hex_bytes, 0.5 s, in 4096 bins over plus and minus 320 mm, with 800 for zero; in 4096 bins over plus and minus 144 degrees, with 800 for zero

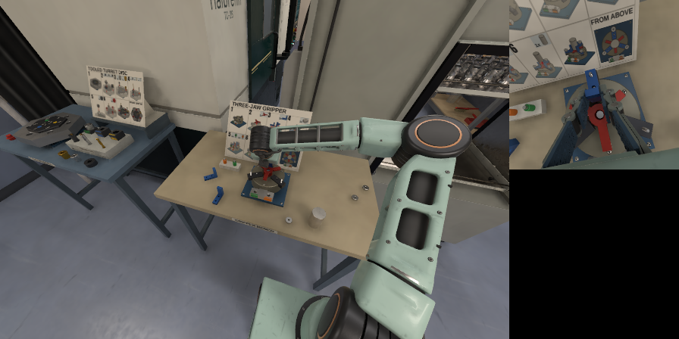R 68 524 543, 18 82 54, 95 -1 -30, 22. Base. Head 17 47. Camera 660, 0 73 69, 100 0 0

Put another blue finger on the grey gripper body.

8078007F5800800800B92800800800800800
